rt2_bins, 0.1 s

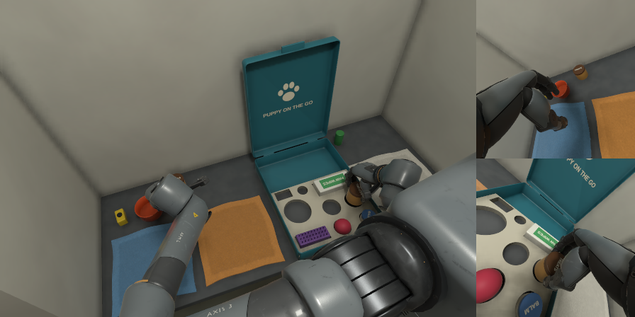R 361 -134 99, -1 0 -100, 99 -14 -1, 49, tips 17 10 123, 26 75 124, 6 76 125, -13 42 57. L 526 411 198, 0 2 -100, -96 -29 -1, 51, tips 17 -13 123, 27 -81 125, 6 -81 124, -13 -40 66. Base. Camera 6 382 930, 61 -23 -76, -44 -89 -9

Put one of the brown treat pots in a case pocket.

0 129 128 126 128 128 128 164 128 128 128 128 128 128 128 128 128 128 128 128 128 128 128 128 128 128 117 128 128 128 128 128 128 128 128 128 128 128 128 128 128 128
